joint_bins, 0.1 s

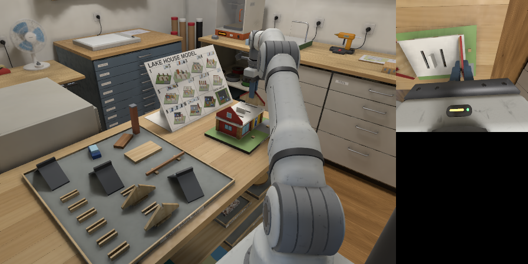R joints 46 61 40 0 80 -55, 570 -533 131, 0 0 -100, 15 -99 0, 7. Torso joints 552. Base. Camera -56 345 585, 63 -57 -52, -67 -74 1

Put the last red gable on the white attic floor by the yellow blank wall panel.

128 128 130 128 127 128 1 128 128 128 128
